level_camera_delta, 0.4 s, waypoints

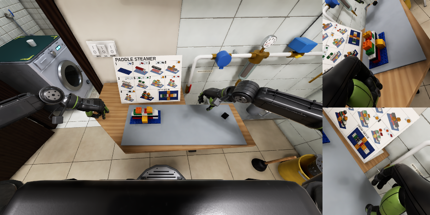R 240 472 361, 0 100 1, -42 -1 91, 41, tips 15 19 124, 24 75 126, 6 75 125, -10 40 66, -22 39 60. L -308 494 295, -1 100 1, -94 0 -34, 0, tips 22 -44 80, 18 -48 125, 6 -44 75, -10 -40 66, -22 -39 59. Base. Head 0 54. Camera 608, 0 81 59, 100 0 0

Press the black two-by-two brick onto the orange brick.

R650544502500476499500t500500500i500501500m500501500r500500500l500500500 L500500500t501500500i500499500m501501501r500500500l501501500
